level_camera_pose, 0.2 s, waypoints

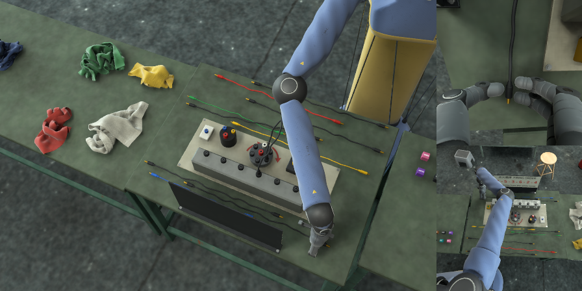R 237 1747 481, 8 100 1, 50 -5 86, 17, tips 0 -20 159, 15 19 160, -15 20 160. Base. Camera 2623, -8 88 47, 100 9 0
R559937370508600501550495586017t500500500i500500500m500500500 B500500500

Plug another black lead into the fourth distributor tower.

R560938370508600501550495586017i500501500
